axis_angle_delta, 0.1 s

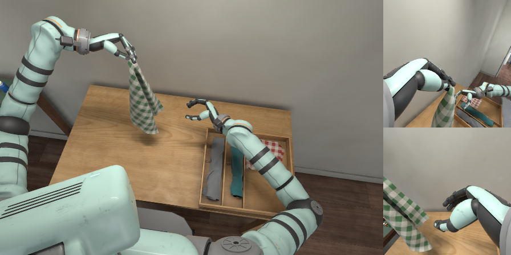R 505 -85 246, -3 94 -35, 100 3 0, 35, tips 13 16 105, 18 63 105, 3 63 105. L 503 79 467, -38 -76 -53, -85 51 -14, 0, tips 10 -45 102, 18 -41 105, 1 -43 106. Base. Camera 49 -130 985, 47 3 -88, 14 -99 3

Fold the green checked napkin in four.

right position: 0.2 0.3 -0.4; rotation: 0.89 -0.18 0.42 1.2; gripper: 3.1; thumb: 0.0 0.1 0.0; index: 0.0 -0.1 0.0; middle: 0.0 -0.1 0.0
left position: 0.0 0.0 0.0; rotation: 0.00 0.01 -1.00 5.0; thumb: 0.6 -2.3 -1.3; index: -0.3 1.9 -1.1; middle: 0.3 1.0 -0.6
